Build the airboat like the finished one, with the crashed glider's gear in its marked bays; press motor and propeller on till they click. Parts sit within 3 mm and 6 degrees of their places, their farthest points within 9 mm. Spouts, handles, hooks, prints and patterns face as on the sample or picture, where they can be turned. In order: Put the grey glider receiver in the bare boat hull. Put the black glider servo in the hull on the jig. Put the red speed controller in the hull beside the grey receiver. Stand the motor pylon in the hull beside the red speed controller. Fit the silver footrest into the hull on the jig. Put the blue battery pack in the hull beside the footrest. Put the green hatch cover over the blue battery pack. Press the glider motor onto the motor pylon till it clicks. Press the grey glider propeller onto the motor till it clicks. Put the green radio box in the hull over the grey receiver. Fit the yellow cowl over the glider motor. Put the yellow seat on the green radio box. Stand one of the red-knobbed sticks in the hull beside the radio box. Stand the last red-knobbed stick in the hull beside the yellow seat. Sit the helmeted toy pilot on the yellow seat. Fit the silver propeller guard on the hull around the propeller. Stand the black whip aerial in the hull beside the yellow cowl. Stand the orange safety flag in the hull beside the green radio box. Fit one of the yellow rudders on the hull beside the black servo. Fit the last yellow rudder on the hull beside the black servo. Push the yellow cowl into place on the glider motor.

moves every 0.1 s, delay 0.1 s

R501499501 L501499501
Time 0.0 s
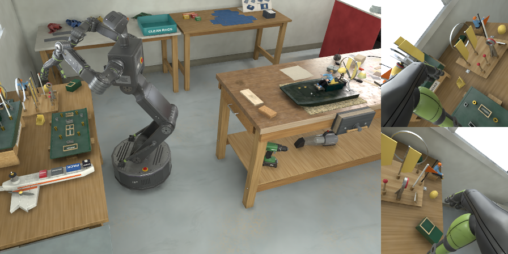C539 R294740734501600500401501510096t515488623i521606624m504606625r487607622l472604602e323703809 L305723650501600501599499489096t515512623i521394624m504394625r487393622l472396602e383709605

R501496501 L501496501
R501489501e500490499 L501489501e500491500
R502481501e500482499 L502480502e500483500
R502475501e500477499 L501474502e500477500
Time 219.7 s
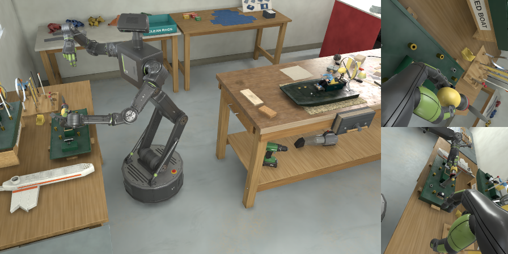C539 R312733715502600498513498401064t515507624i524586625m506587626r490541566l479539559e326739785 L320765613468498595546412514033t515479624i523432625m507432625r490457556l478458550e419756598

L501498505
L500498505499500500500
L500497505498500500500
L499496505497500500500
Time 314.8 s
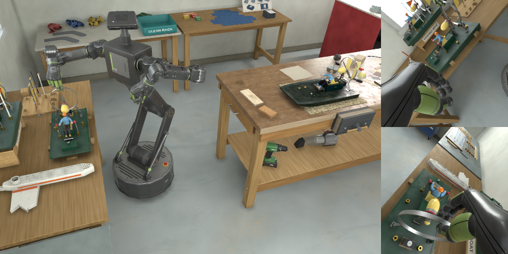C539 R312740643501600499526499403004t515537624i524556625m506557625r490540566l478539560e279733725 L435733601500600502600500498006t515463625i524443626m506443625r490460566l479461560e516711638

hold
hold
hold
hold
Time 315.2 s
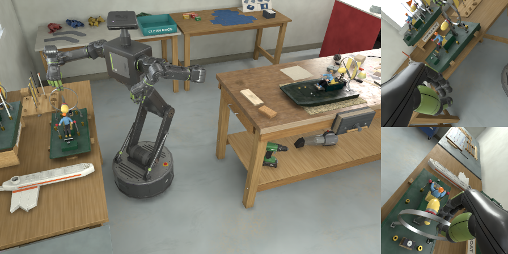C539 R312740643501600499526499403004t515537624i524556625m506557625r490540566l478539560e279733725 L435733601500600502600500498006t515463625i524443626m506443625r490460566l479461560e516711638

R500499502
R500498503
hold
hold
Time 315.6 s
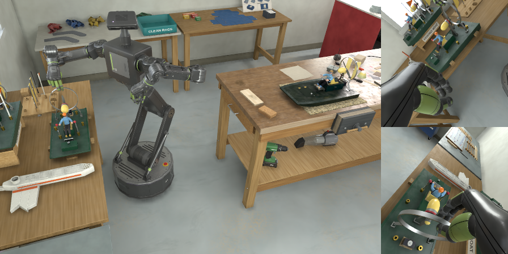C539 R312740644501600499526499403004t515537624i524556625m506557625r490540566l478539560e279733725 L435733601500600502600500498006t515463625i524443626m506443625r490460566l479461560e516711638

R500499502
hold
R500499503
hold
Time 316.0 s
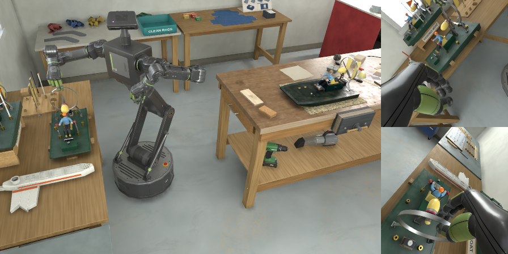C539 R312740644501600499526499403004t515537624i524556625m506557625r490540566l478539560e279733726 L435733601500600502600500498006t515463625i524443626m506443625r490460566l479461560e516711638

hold
hold
R500499501
hold
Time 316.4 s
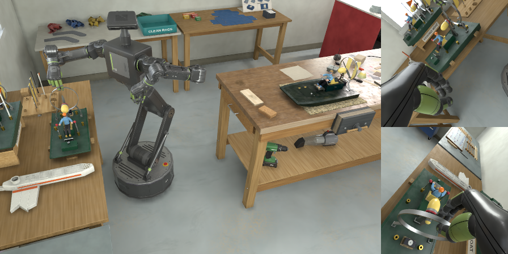C539 R312740644501600499526499403004t515537624i524556625m506557625r490540566l478539560e278733726 L435733601500600502600500498006t515463625i524443626m506443625r490460566l479461560e516711638

hold
hold
hold
hold
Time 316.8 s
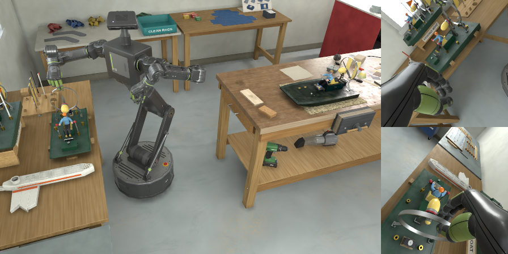C539 R312740644501600499526499403004t515537624i524556625m506557625r490540566l478539560e279733726 L435733601500600502600500498006t515463625i524443626m506443625r490460566l479461560e516711638

hold
R500499501500501500500
hold
R500500501
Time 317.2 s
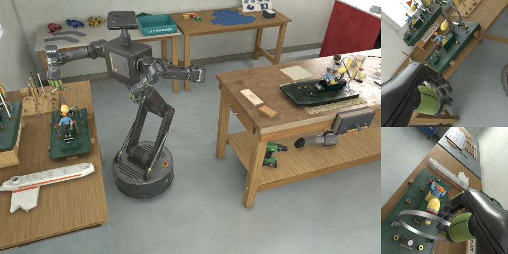C539 R312740644501600499525499403004t515537624i524556625m506557625r490540566l478539560e279733726 L435733601500600502600500498006t515463625i524443626m506443625r490460566l479461560e516711638

R500500501
R500500501
R500500501
R500500501
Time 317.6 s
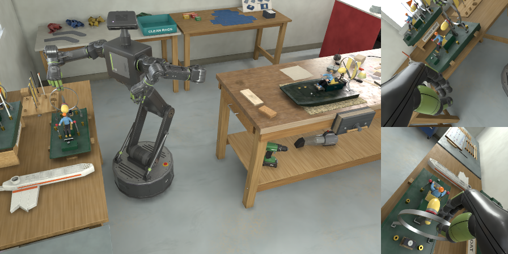C539 R312740644501600499525499403004t515537624i524556625m506557625r490540566l478539560e279733726 L435733601500600502600500498006t515463625i524443626m506443625r490460566l479461560e516711638

R500500501
R500500501
R500501501
R500502501
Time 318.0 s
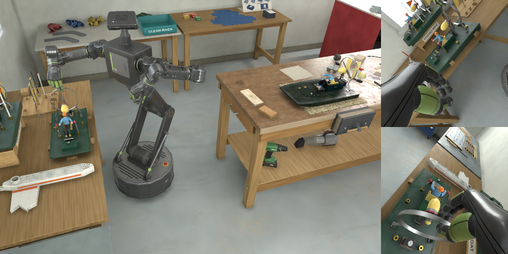C539 R312741643501600499525499403004t515537624i524556625m506557625r490540566l478539560e279733725 L435733601500600502600500498006t515463625i524443626m506443625r490460566l479461560e516711638

R500502502
R500501502
R500501502
hold
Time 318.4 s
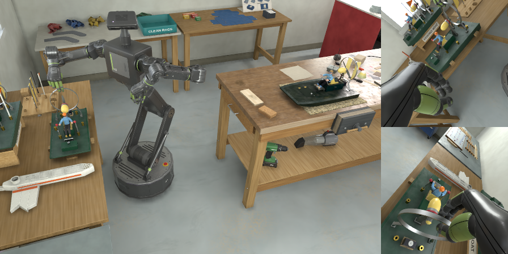C539 R312742644501600499525499403004t515537624i524556625m506556625r490540566l478539560e279734726 L435733601500600502600500498006t515463625i524443626m506443625r490460566l479461560e516711638

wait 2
R500498501
R500497501
R500496502
R500496502
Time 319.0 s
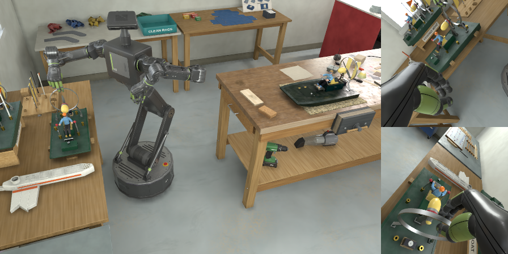C539 R312741643501600499525499403004t515537624i524556625m506556625r490540566l478539560e279734726 L435733601500600502600500498006t515463625i524443626m506443625r490460566l479461560e516711638

R500496502
R500496502
hold
hold
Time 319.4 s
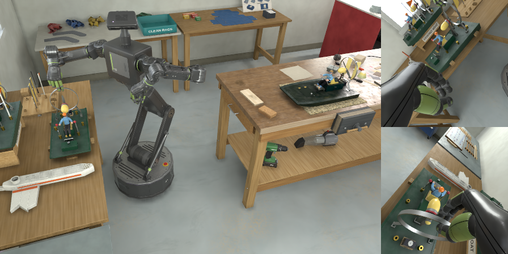C539 R312740644501600499525499403004t515537624i524556625m506557625r490540566l478539560e279733725 L435733601500600502600500498006t515463625i524443626m506443625r490460566l479461560e516711638

hold
hold
hold
hold
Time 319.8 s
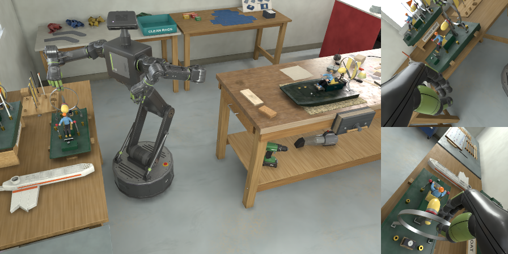C539 R312740644501600499525499403004t515537624i524556625m506557625r490540566l478539560e279733725 L435733601500600502600500498006t515463625i524443626m506443625r490460566l479461560e516711638

hold
hold
hold
hold
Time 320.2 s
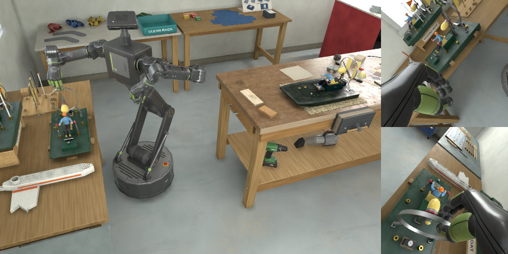C539 R312740644501600499525499403004t515537624i524556625m506557625r490540566l478539560e279733725 L435733601500600502600500498006t515463625i524443626m506443625r490460566l479461560e516711638

hold
hold
hold
hold
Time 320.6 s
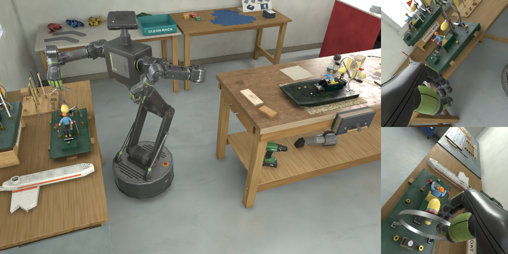C539 R312740644501600499525499403004t515537624i524556625m506557625r490540566l478539560e279733725 L435733601500600502600500498006t515463625i524443626m506443625r490460566l479461560e516711638

hold
hold
hold
R500500501
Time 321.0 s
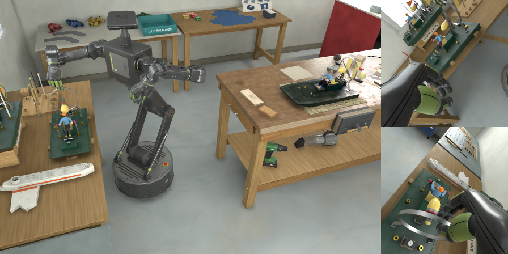C539 R312740644501600499525499403004t515537624i524556625m506557625r490540566l478539560e279733725 L435733601500600502600500498006t515463625i524443626m506443625r490460566l479461560e516711638

R500501501
R500502501
R499502502
R499501502
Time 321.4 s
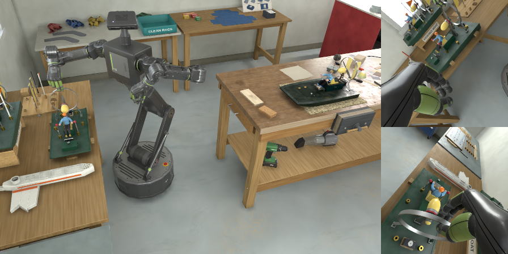C539 R312741643501600499525499403004t515537624i524556625m506557625r490540566l478539560e279733725 L435733601500600502600500498006t515463625i524443626m506443625r490460566l479461560e516711638

R500501502
hold
R500500501
hold
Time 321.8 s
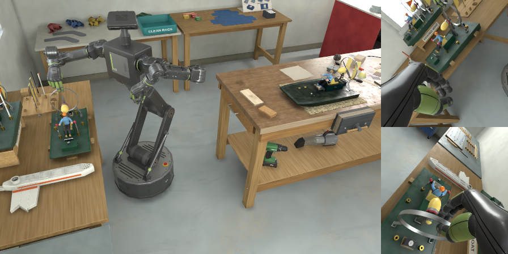C539 R312742644501600499525499403004t515537624i524556625m506557625r490540566l478539560e279734726 L435733601500600502600500498006t515463625i524443626m506443625r490460566l479461560e516711638

hold
R500499502
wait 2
R500500501t500495500i500505500m500505500
hold
R500501501
R500502501
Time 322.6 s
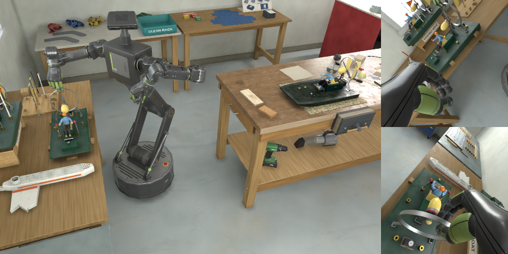C539 R312742643501600499525499403011t515534624i524560625m506560625r490540566l478539560e279734726 L435733601500600502600500498006t515463625i524443626m506443625r490460566l479461560e516711638

R500503501
R500502501
R500501501
hold
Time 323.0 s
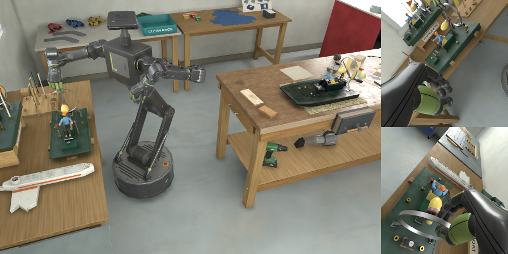C539 R312743643501600499525499403014t515532624i524561625m506561625r490540566l478539560e279735726 L435733601500600502600500498006t515463625i524443626m506443625r490460566l479461560e516711638

hold
hold
hold
hold
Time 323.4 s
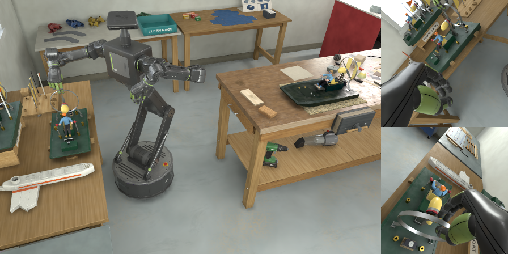C539 R312744643501600499525499403014t515532624i524561625m506561625r490540566l478539560e279735726 L435733601500600502600500498006t515463625i524443626m506443625r490460566l479461560e516711638

hold
hold
hold
hold
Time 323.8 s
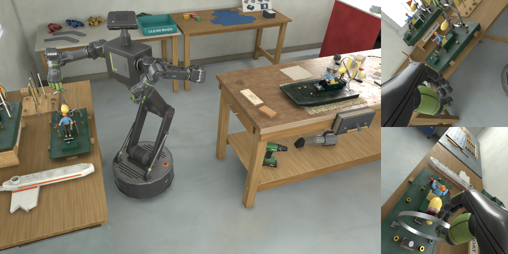C539 R312744643501600499525499403014t515532624i524561625m506561625r490540566l478539560e279735726 L435733601500600502600500498006t515463625i524443626m506443625r490460566l479461560e516711638

hold
Li500499500
Lt500507501i500490502m500505496
Lt500523502i500474503m499514481
Lt500539500i495462500m499516463
Lt500540497i494464496m501507460
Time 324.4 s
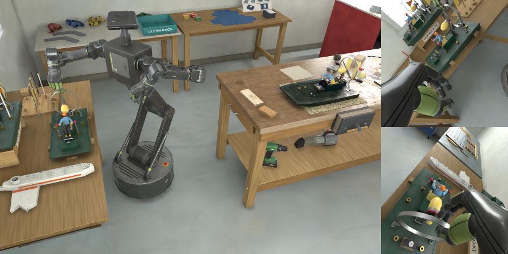C539 R312744643501600499525499403014t515532624i524561625m506561625r490540566l478539560e279735726 L435733601500600502600500498016t515471626i524431628m505450618r490460566l479461560e516711638

Lt500528496i494477495m501499470
Li495490497
Lm500499496
Li498499500m500500499
